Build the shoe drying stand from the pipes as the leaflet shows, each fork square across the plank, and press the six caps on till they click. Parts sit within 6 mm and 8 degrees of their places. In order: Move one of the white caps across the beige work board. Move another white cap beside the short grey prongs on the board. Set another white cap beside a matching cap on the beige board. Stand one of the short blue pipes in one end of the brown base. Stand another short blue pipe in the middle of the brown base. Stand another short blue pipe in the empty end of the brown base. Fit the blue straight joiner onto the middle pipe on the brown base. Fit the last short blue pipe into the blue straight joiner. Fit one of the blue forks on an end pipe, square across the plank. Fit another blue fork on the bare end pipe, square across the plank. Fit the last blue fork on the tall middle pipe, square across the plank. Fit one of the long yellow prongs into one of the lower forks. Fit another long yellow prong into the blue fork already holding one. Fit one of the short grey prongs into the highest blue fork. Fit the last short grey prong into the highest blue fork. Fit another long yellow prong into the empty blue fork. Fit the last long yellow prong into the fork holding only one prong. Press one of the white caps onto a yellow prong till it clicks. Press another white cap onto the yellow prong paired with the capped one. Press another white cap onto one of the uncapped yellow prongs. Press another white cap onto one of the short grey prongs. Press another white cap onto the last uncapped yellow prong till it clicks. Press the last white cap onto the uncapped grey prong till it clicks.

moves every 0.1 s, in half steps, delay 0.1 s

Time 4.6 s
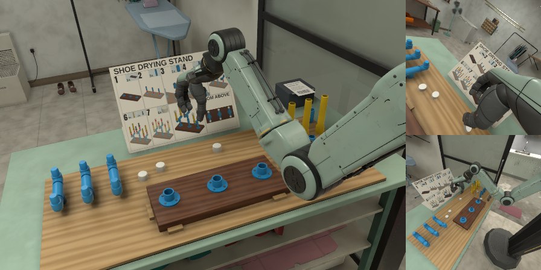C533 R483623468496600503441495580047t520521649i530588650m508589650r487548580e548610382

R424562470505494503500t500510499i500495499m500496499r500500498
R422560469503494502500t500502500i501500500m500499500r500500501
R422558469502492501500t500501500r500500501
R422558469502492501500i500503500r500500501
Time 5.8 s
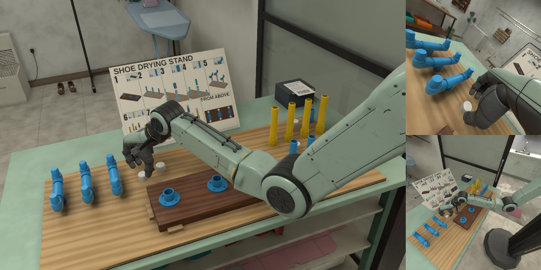C533 R446656453494600506431492572043t519525649i530587650m508587650r487548580e538610374

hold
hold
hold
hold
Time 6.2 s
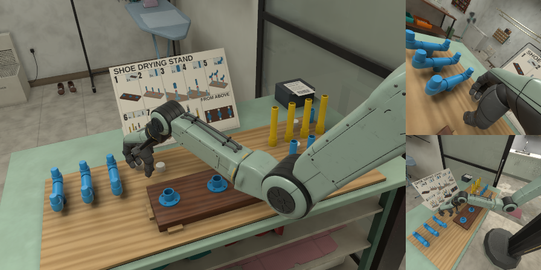C533 R446656453494600506431491572043t519525649i530587650m508587650r487548580e538610374

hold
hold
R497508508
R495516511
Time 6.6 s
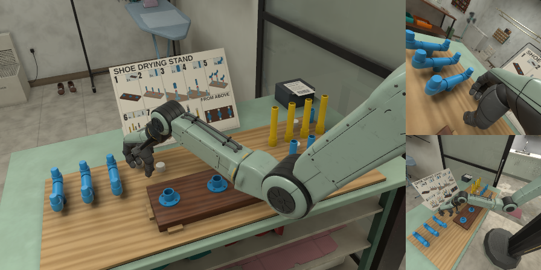C533 R446657454494600506431491572043t519525649i530587650m508587650r487548580e538609374

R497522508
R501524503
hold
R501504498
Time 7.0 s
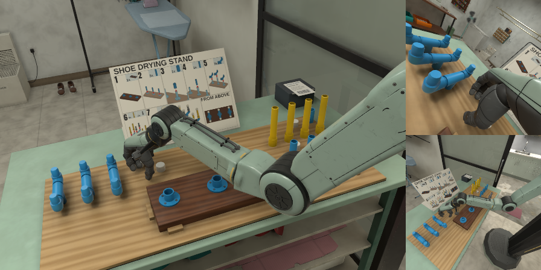C533 R446661455494600506431492572043t519525649i530587650m508587650r487548580e537609375

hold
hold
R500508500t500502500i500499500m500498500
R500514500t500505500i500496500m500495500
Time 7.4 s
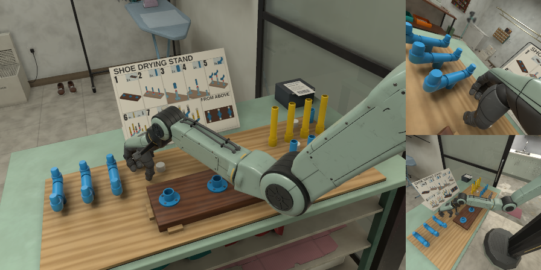C533 R446662455494600506431491572043t519525649i530587650m508587650r487548580e537609375

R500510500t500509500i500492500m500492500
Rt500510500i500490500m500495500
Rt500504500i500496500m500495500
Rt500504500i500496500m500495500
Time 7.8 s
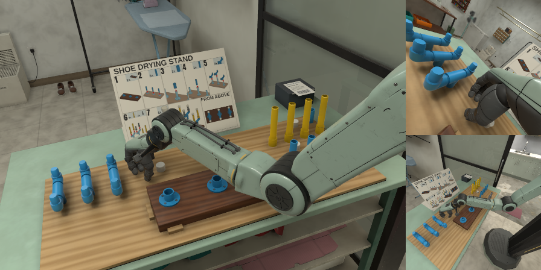C533 R446663455494600506431491572026t520534649i530578650m508579650r487548580e537609375

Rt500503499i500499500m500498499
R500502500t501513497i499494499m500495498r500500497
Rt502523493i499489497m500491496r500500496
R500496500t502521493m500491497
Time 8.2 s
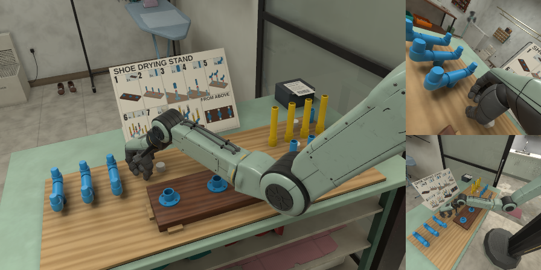C533 R446663455494600506431491572006t521546646i530572649m508572648r487548577e537609375

R501478496t499491503i501503501m500503502r500500502
R502458489500496500500
R510448463500482500500i501506502r500500503
R517446436502470501500
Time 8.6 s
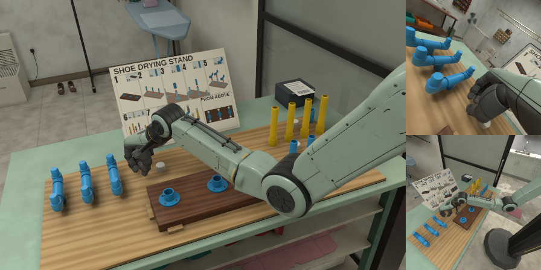C533 R446655451493600506427491568016t520539649i531574650m508575649r487548579e539610373

R516456419500464500500t500498500
R513468412498462499500
R505486407498462499500
R492504405499462497500
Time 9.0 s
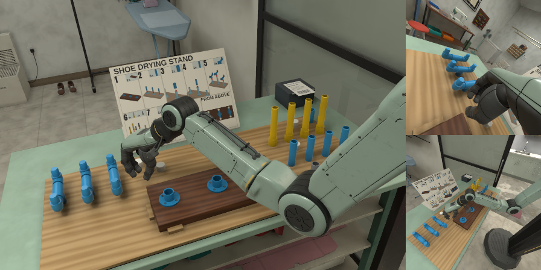C533 R449648432492600505411490545019t520537649i531575650m508575650r487548580e546616365

R473528414499462497500
R461548433498464499500
R462554460497472501500
R471550483497480501500
